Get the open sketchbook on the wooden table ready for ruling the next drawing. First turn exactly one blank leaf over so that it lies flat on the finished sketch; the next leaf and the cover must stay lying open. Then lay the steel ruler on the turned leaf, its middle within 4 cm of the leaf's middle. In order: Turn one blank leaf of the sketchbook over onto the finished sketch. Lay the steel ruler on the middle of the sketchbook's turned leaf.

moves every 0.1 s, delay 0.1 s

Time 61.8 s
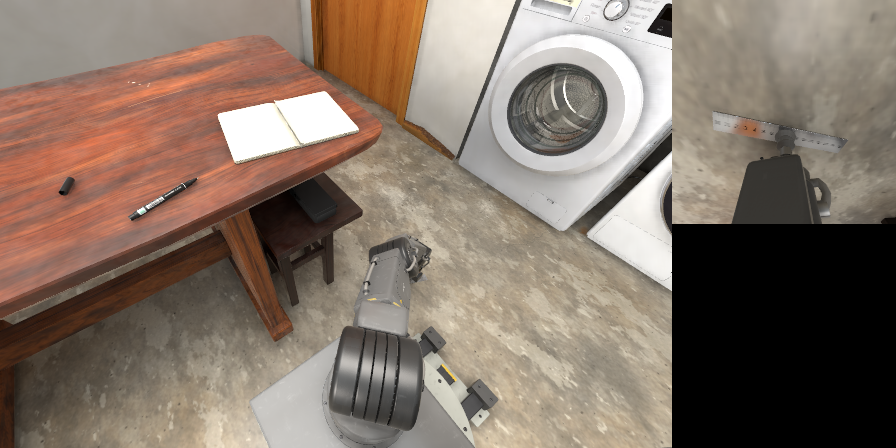C550 R570762398500600500427500431040e533651349 E465550

hold
hold
hold
hold
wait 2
R501500500
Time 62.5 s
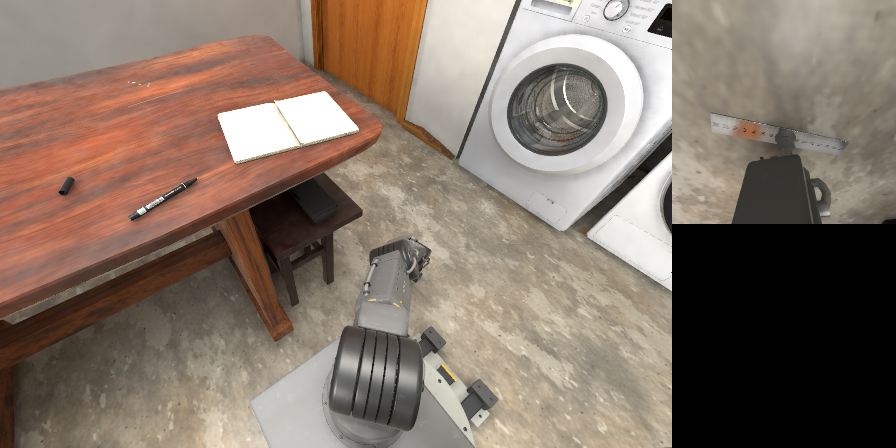C550 R570762399500600500427500431000e534651348 E465550

hold
hold
hold
R506491497501498502500
R512480494502496503500
R518468490503494504500
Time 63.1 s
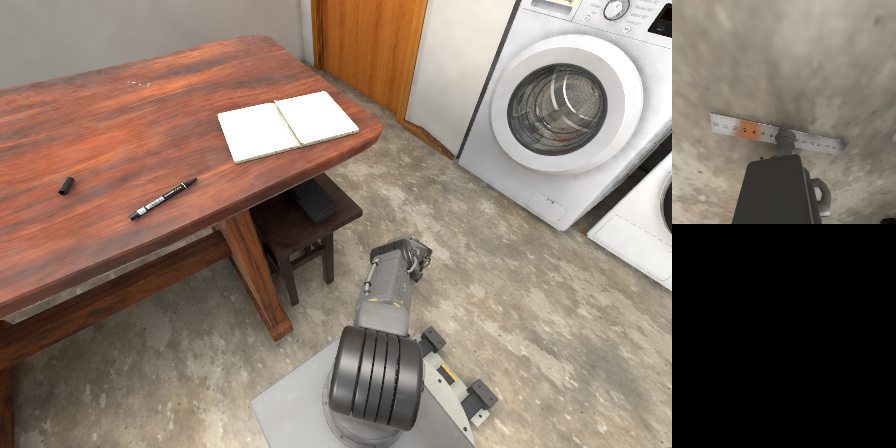C550 R572759398498600501429500430000e535645351 E465550

R523459486504492505500
R525451485506490504500
R525448485508490503500
R525446485508490502500
R523445486508490501500e522443488
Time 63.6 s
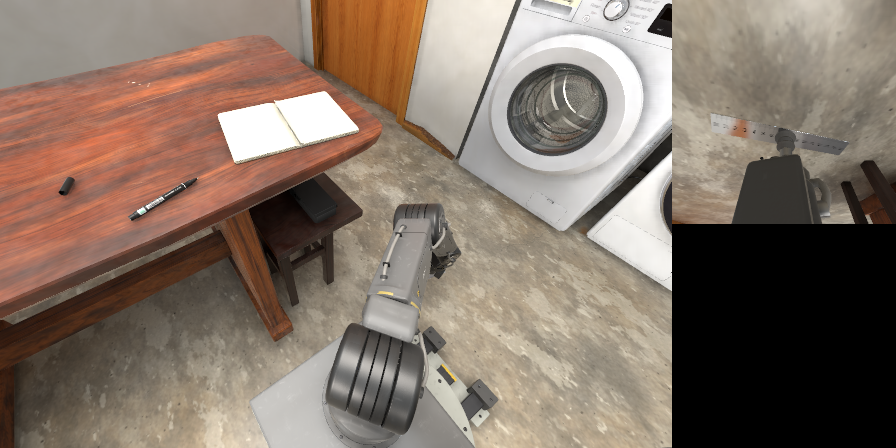C550 R584735390491599512441505419000e549612352 E465550

R520444488509490499500
R518443489509490497500
R514442491508490495500
R511441493508490494500
R509441495507491492500
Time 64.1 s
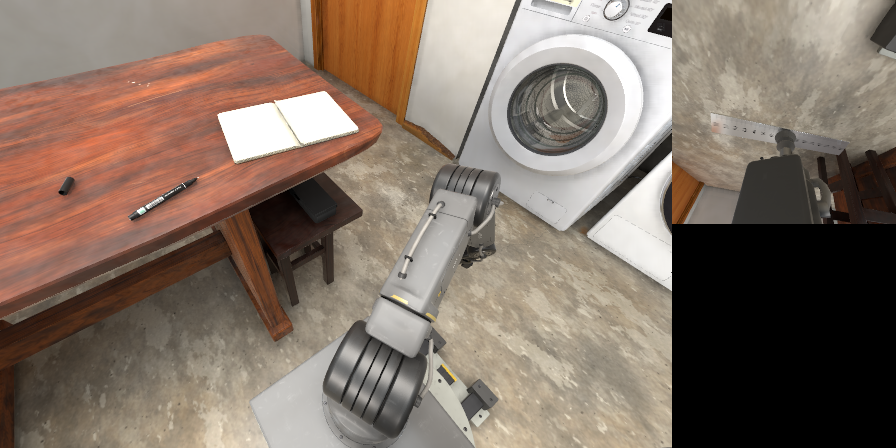C550 R594703384493596527459522412000e556581341 E465550

R506440497506491491500
R504440499505491490500
R502439500505492489500
R500438501504492488500
R499438502502492487500
